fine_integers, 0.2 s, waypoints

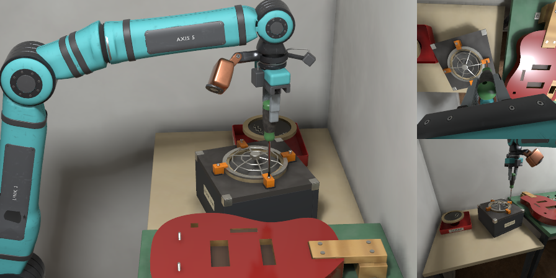R 617 -356 1098, 0 0 -100, -34 -94 0, 31. Base. Camera -357 -1456 1814, 52 72 -47, 81 -59 -2
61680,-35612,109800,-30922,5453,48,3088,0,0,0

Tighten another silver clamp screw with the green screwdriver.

61535,-35588,110145,-31414,-2030,4,2242,9,9,1
